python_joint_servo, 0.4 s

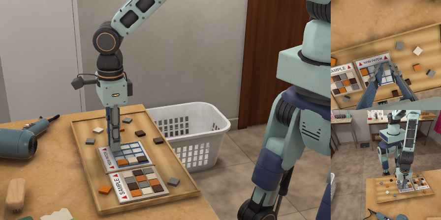R joints 12 57 -21 82 25 46 -22, 553 -250 42, 0 0 -100, -33 -94 0, 23. Torso joints 432. Base. Camera 1099 660 653, -55 -70 -44, -79 62 0
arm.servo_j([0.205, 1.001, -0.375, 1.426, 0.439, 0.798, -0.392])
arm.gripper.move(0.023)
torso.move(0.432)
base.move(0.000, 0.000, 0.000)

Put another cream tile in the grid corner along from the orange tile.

arm.servo_j([0.206, 1.005, -0.374, 1.421, 0.439, 0.799, -0.392])
arm.gripper.move(0.038)
